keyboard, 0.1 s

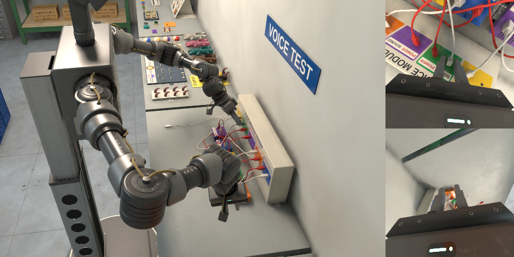R 129 874 736, 20 94 28, -98 21 0, 24. L 219 951 1305, 60 77 -22, -15 38 91, 22. Base. Camera 1086, 0 60 80, 100 0 0

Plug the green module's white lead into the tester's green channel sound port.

L> z2
